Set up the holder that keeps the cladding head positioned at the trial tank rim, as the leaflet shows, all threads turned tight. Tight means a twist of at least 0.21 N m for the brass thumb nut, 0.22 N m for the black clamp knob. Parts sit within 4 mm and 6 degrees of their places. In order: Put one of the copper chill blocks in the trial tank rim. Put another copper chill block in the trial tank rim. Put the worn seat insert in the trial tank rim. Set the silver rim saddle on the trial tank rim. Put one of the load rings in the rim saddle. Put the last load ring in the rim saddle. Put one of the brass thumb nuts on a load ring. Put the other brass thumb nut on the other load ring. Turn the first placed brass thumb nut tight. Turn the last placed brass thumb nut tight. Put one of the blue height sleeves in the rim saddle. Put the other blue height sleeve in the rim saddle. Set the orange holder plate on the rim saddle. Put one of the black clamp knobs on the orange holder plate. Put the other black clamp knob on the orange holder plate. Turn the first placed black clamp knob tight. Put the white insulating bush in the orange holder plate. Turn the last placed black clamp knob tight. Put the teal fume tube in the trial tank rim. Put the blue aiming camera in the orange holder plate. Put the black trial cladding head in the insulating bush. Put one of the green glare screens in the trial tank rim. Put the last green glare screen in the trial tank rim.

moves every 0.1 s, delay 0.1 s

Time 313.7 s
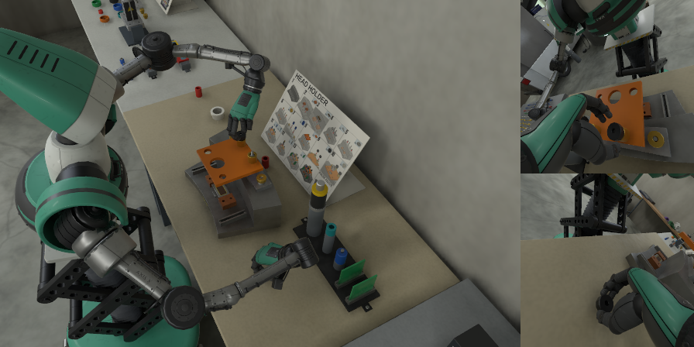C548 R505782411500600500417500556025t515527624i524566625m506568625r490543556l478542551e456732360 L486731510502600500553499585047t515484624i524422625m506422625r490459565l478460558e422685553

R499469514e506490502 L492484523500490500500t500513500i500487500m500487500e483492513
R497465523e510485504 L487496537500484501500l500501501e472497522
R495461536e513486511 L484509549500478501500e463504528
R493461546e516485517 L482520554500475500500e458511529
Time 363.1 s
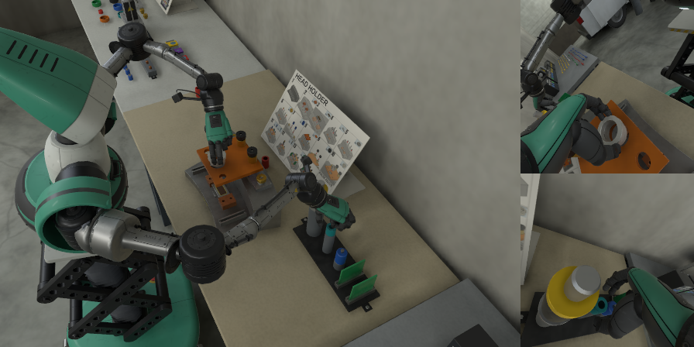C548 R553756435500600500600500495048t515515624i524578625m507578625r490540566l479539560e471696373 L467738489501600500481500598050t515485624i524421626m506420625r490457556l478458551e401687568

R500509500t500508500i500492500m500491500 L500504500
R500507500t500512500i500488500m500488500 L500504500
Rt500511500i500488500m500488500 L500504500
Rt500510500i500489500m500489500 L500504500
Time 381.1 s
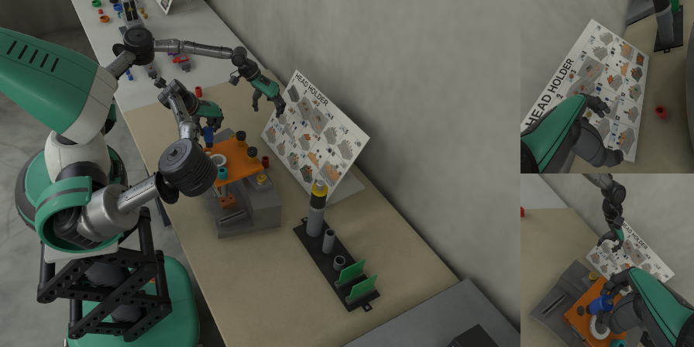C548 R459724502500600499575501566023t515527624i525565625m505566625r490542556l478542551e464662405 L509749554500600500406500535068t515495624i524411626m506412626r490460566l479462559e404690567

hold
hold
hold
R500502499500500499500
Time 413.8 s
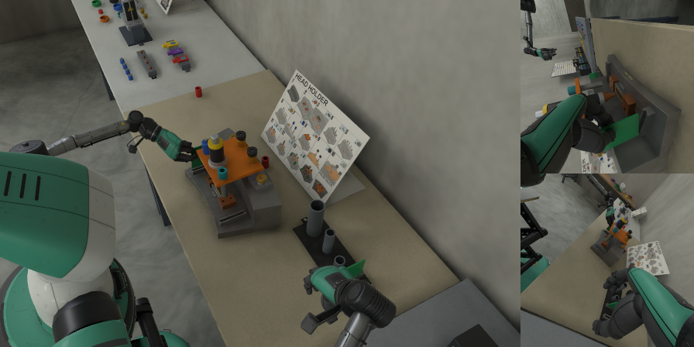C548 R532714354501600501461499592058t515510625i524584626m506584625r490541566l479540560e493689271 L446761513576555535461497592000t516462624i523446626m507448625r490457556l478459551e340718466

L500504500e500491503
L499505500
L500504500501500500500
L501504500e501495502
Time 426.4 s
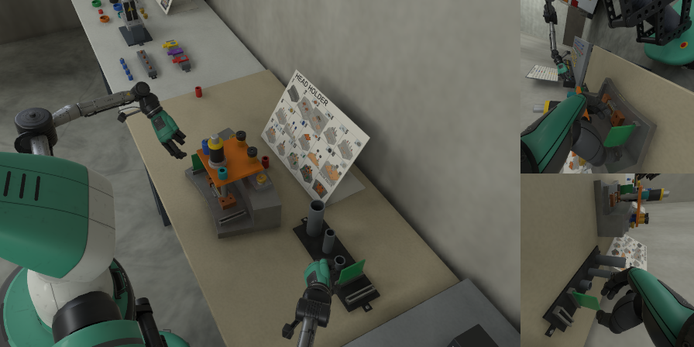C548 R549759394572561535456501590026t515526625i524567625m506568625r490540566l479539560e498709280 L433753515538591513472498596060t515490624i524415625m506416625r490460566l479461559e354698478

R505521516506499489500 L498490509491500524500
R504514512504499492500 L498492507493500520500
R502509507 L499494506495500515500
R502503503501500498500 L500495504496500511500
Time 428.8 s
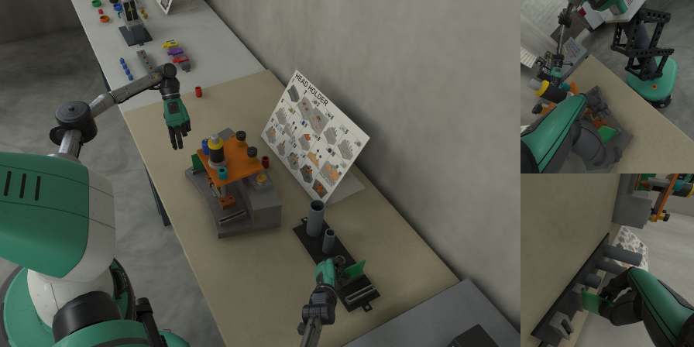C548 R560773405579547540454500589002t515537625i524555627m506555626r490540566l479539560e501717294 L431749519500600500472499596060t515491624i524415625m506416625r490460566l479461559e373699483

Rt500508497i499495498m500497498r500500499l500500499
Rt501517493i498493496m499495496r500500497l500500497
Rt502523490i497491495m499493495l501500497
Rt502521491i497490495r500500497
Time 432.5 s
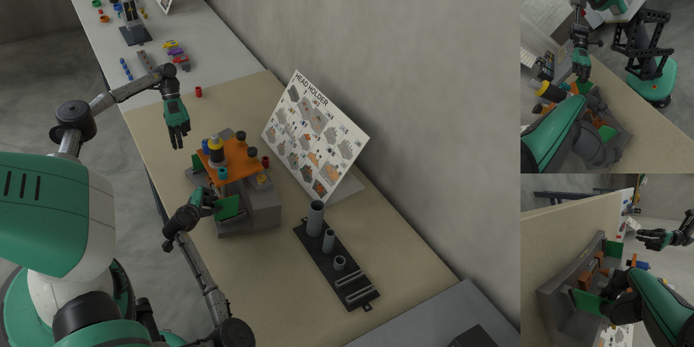C548 R469759455574556537455500589000t515539624i525554625m506554625r490542556l478542551e483741342 L431749519500600501472499596060t515491624i524415625m506416625r490460566l479461559e373698483

hold
hold
hold
hold
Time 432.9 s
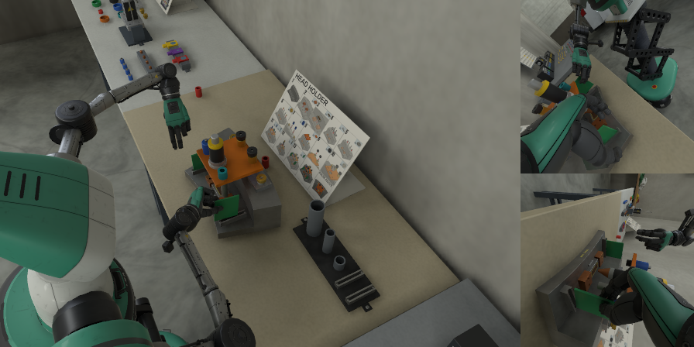C548 R469759455574556537455500589000t515539624i524554626m506554625r490543556l478542551e483741342 L431749519500600501472499596060t515491624i524415625m506416625r490460566l479461559e373698483

R501500499
Re502497501
hold
hold
hold
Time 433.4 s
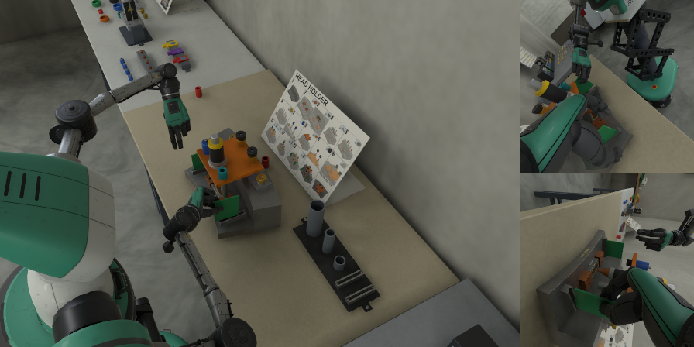C548 R469759455574556537455500589000t515539624i524554626m506554625r490543556l478542551e483740341 L431749519500600501472499596060t515491624i524415625m506416625r490460566l479461559e373698483

R502500501
R505501503501500500500
R508502505502499500500
R508502505502498500500
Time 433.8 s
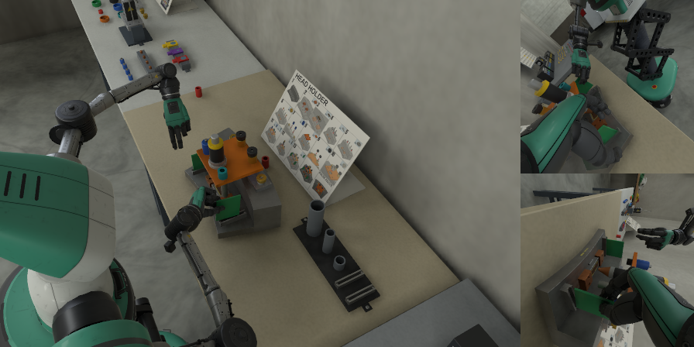C548 R471759456574555538454499589000t515539624i524554626m506554625r490543556l478542551e484740341 L431749519500600501472499596060t515491624i524415625m506416625r490460566l479461559e373698483

R508502504502499499500
R505502503502499499500
R502503501
R500504500
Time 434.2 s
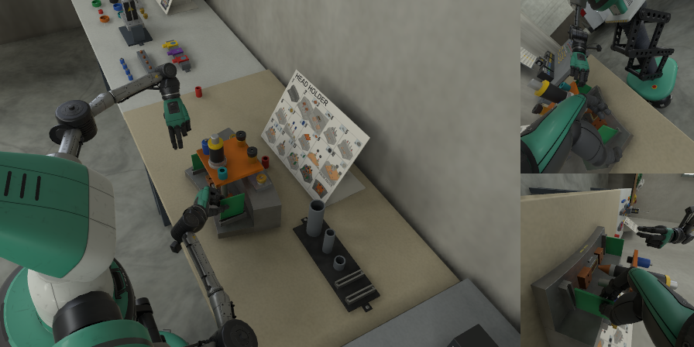C548 R473761458574554541453498588000t515539624i524554626m506554625r490543556l478542551e484740340 L431749519500600501472499596060t515491624i524415625m506416625r490460566l479461559e373698483

R500505500
R500505500
R500504500
R501504500
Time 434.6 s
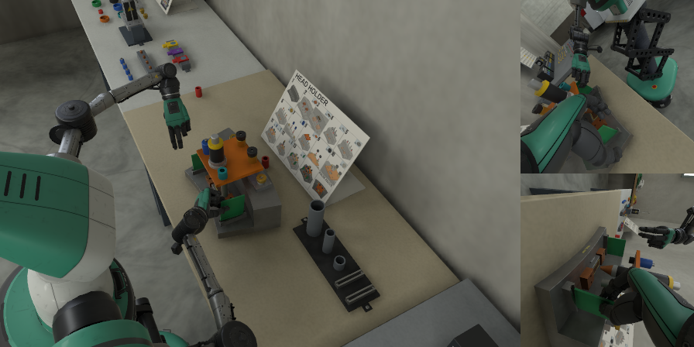C548 R473763458574554541453498588000t515539624i524554626m506554625r490543556l478542551e483741340 L431749519500600501472499596060t515491624i524415625m506416625r490460566l479461559e373698483

R502503501500500499500
R503503501
R502501501501500499500
hold
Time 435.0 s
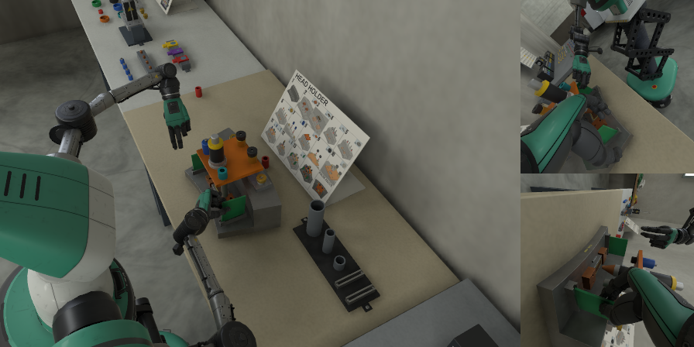C548 R474764458574553541453498588000t515539624i524554626m506554625r490543556l478542551e483742340 L431749519500600501472499596060t515491624i524415625m506416625r490460566l479461559e373698483

hold
R499504499501500497500
R497508498502500495500
R495510497503500494500
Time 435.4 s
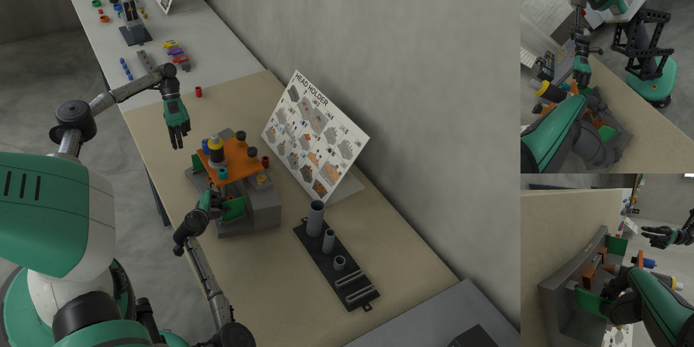C548 R474765458576550542453498588000t515539624i524554626m506554625r490543556l478542551e482743339 L431749519500600501472499596060t515491624i524415625m506416625r490460566l479461559e373698483

R495508497503500495500t502515495i498490497m500493497
R497506498t501505499i499497499m500497499
R499504499t500499500i500501500m500501500
R500501500
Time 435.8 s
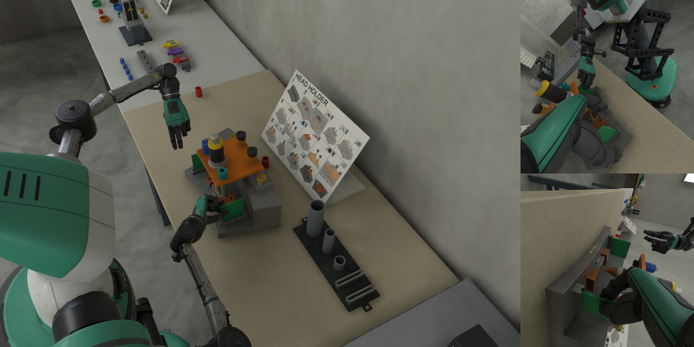C548 R473767457578545543453498588002t514538625i524555626m506555626r490543556l478542551e481745338 L431749519500600501472499596060t515491624i524415625m506416625r490460566l479461559e373698483

R500499500t501499500i500502500m500502500
Rt501498500i500502500m500503500
Rt500495500i500507500m500506500r500499501l500499501
Rt500493500i500507500m500507500r500500503
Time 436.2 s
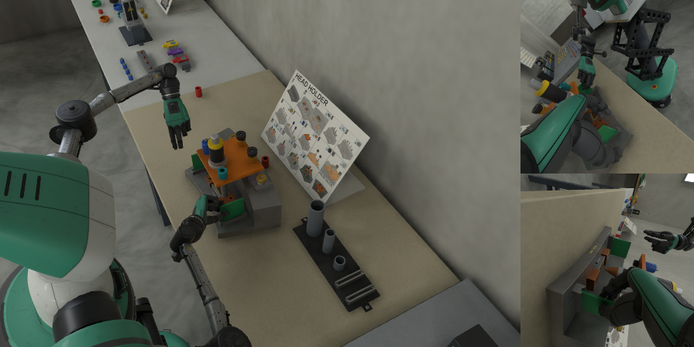C548 R473767458578545543453498588008t515535625i524558626m506558625r490543556l478541551e481745338 L431749519500600500472499596060t515491624i524415625m506416625r490460566l479461559e373698483

Rt500495500m500505500r500499504l500499504
Rr500499503l500499503
Rr500498506l501499506
R498498499l501499504 L497500500500496500500
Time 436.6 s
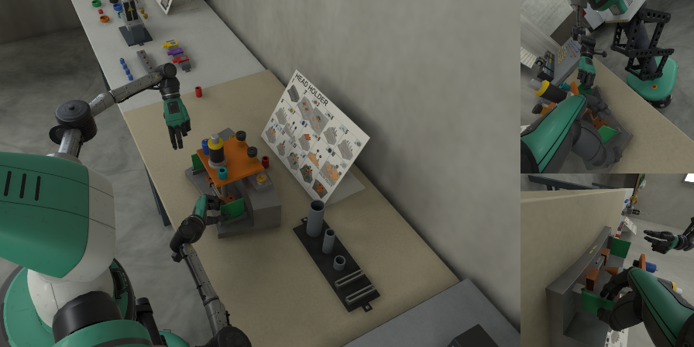C548 R473767458578545543453498588018t515530625i524563626m506563625r490541561l478540555e481745338 L431749519500600501472499596060t515491624i524415625m506416625r490460566l479461559e373698483

R496497497r500499505l500500503 L494500500499491500500
R492495495r500500502l500500502 L489499501499485500500
R488493493 L485499502500481500500
R484491491 L481499502500475500500
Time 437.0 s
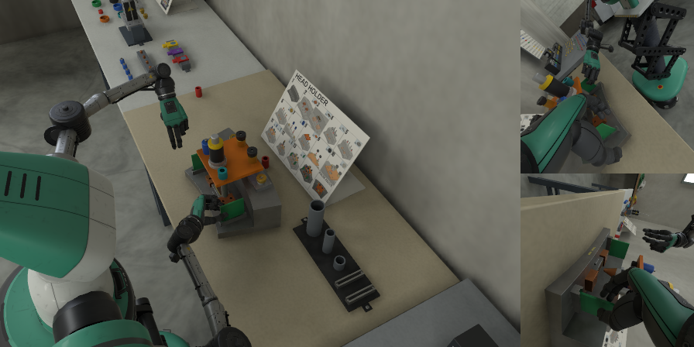C548 R470765456578545543453498588018t515530625i524563626m506563625r490541566l478539559e481745338 L427749520499600500455500589060t515491624i524415625m506416625r490460566l479461559e366698481

R482488490t500499500i500501500m500501500e501499501 L478500502500471499500
R489479491499500500500t500493500i500507500m500507500 L475499502500466499500
R501469492498500503500t500488500i500512500m500512500 L472499502500463499500
R518466485494501511500t500484500i500516500m500516500 L474499502500464500500
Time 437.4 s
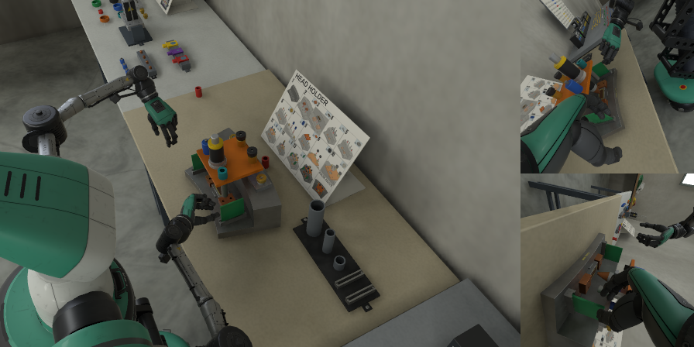C548 R466757452578547543453498588030t515524625i524570626m506570626r490541566l478539559e482744338 L418749521500600500420500560060t515491624i524415625m506416625r490460566l479461559e348698475

R530471475488501521500t500485500i500515500m500515500 L477500502500468500500
R542484465484501528500 L482499501500474499500e470503478
R549499459482500531500 L485499501500479499500e476502480
R551511457482501533500 L489500501500484500500e484500486
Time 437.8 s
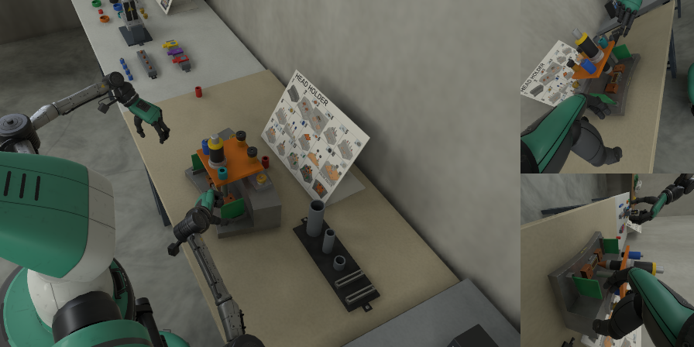C548 R479752439557576531453499588059t515510625i524584626m506584625r490541566l478539559e492736327 L410749522501600500403501525060t515491624i524415625m506416625r490460566l479461559e335698466

R549516459482501533500 L492501500500489501500e490499491
R545516464484501530500 L496499500500494500500
R540516468485501526500
R533514473488501521500
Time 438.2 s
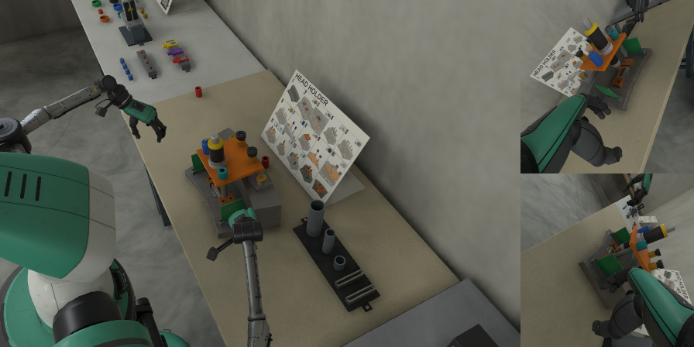C548 R495759423521597511454500589060t515509625i524584626m506585625r490541566l478539559e496733317 L408749522500600500401500515060t515491624i524415625m506416625r490460566l479461559e332698464

R527512478490501517500
R519509484493500513500
R513506489495500509500
R507503494497500505500
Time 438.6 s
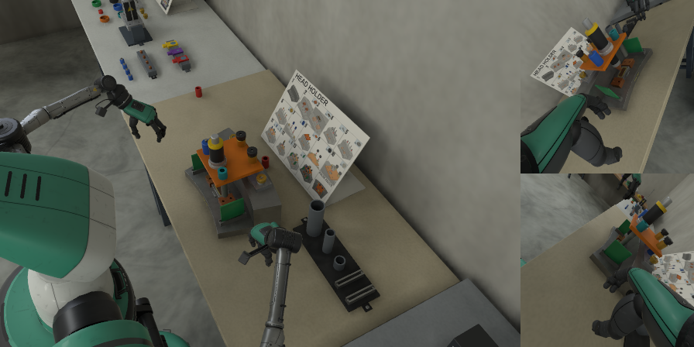C548 R503763415501600501454500589060t515509625i524584626m506585625r490541566l478539559e496733316 L408749522500600500401500515060t515491624i524415625m506416625r490460566l479461559e332698464

hold
hold
hold
hold
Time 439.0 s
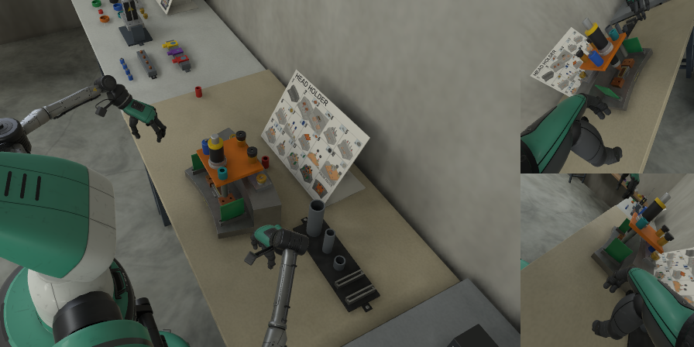C548 R504764415499600500454500589060t515509625i524584626m506585625r490541566l478539559e496733316 L408749522500600500401500515060t515491624i524415625m506416625r490460566l479461559e332698464

hold
hold
hold
hold
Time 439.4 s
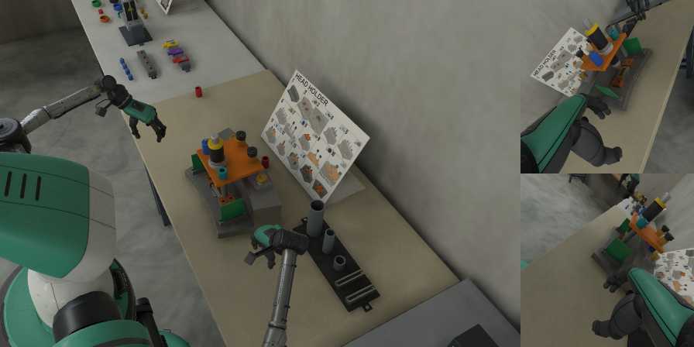C548 R504764415499600500454500589060t515509625i524584626m506585625r490541566l478539559e496733316 L408749522500600500401500515060t515491624i524415625m506416625r490460566l479461559e332698464

hold
hold
hold
hold
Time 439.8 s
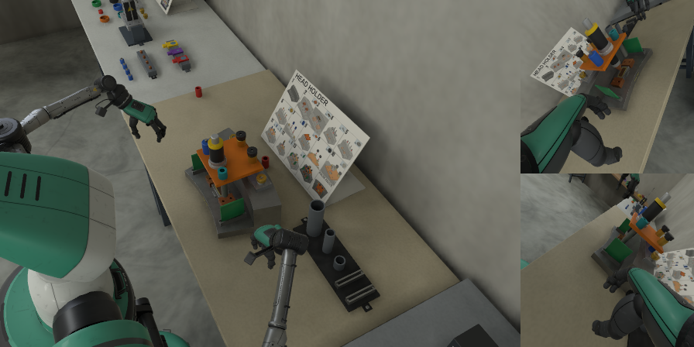C548 R503764415499600500454500589060t515509625i524584626m506585625r490541566l478539559e496733316 L408749522500600500401500515060t515491624i524415625m506416625r490460566l479461559e332698464

done
